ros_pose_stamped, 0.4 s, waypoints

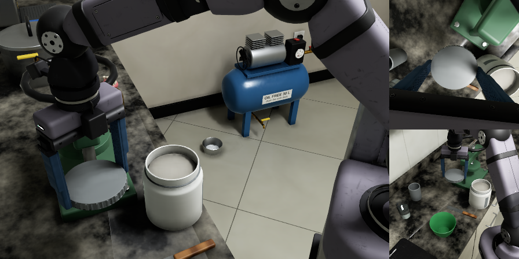R 145 -487 166, 1 0 -100, -94 35 0, 108. Camera 548 -132 656, -74 -31 -60, -38 92 0
pose: {position: {x: 0.1451, y: -0.4873, z: 0.1657}, orientation: {x: -0.571, y: 0.821, z: -0.001, w: 0.002}}
gripper: {position: 0.1081}

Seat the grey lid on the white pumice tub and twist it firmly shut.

pose: {position: {x: 0.0680, y: -0.4265, z: 0.1730}, orientation: {x: -0.571, y: 0.821, z: 0.000, w: 0.002}}
gripper: {position: 0.0983}
